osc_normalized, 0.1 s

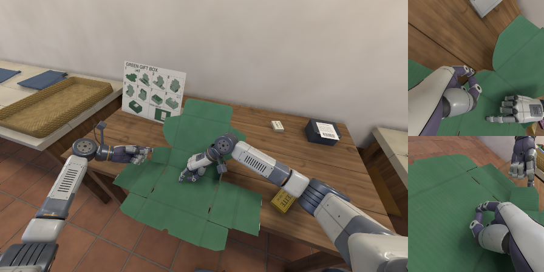R 476 -20 4, -13 6 -99, 17 98 4, 0, tips 33 78 94, 29 113 120, 6 40 64, -10 37 59, -22 38 55. L 552 163 86, -38 -91 -17, -75 19 63, 0, tips 32 -78 94, 28 -112 121, 6 -41 64, -10 -37 59, -22 -37 55. Base. Head -7 45. Camera 128 -9 602, 71 -9 -70, -12 -99 0

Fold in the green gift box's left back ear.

[0.000, 0.000, 0.000, 0.000, 0.000, 0.000, 1.00, 0.000, 0.000, 0.000, 0.000, -0.007, 0.001, 0.000, 0.000, 0.000, 0.000, 0.000, 0.000, 0.000, 0.000, 0.000, -0.048, -0.059, 0.023, -0.039, 0.018, 0.031, 1.00, 0.000, 0.000, 0.000, 0.000, 0.000, 0.000, 0.000, 0.000, 0.000, 0.000, 0.000, 0.000, 0.000, 0.000, 0.000, 0.000, 0.000, 0.000, 0.000, 0.000]
